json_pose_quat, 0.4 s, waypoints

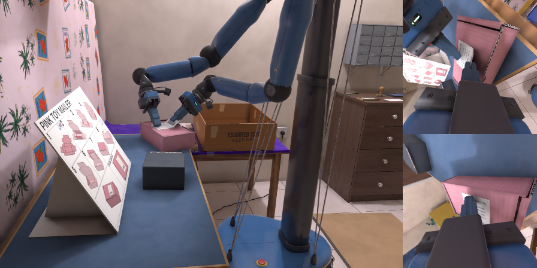R 541 47 90, -29 60 -74, 31 -67 -67, 0. L 470 14 96, 71 33 -62, -56 -27 -79, 0. Base. Camera 534 1363 467, -12 -94 -30, -99 12 3
{"right": {"position": [0.541, 0.047, 0.090], "rotation": [0.349, -0.911, -0.202, 0.080], "gripper": 0.000}, "left": {"position": [0.470, 0.014, 0.096], "rotation": [0.368, -0.760, 0.480, -0.236], "gripper": 0.000}, "base": [0.000, 0.000, 0.000]}

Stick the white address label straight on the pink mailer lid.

{"right": {"position": [0.542, 0.045, 0.084], "rotation": [0.350, -0.911, -0.202, 0.079]}, "left": {"position": [0.470, 0.013, 0.096], "rotation": [0.368, -0.760, 0.481, -0.235], "gripper": 0.015}}
